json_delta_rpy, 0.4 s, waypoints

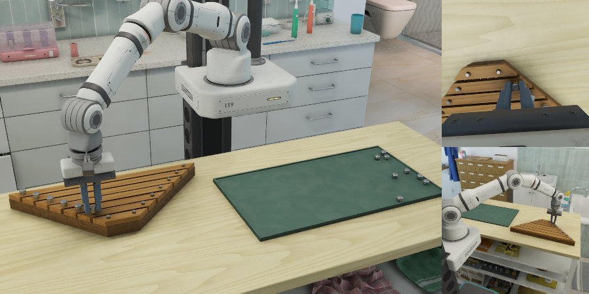R 545 -529 68, 0 0 -100, -1 -100 0, 14. Base. Camera 1626 -635 746, -83 32 -45, 36 93 1

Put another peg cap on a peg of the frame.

{"arm": {"position": {"x": -0.7, "y": -0.4, "z": -3.9}, "grip": 0.00}}
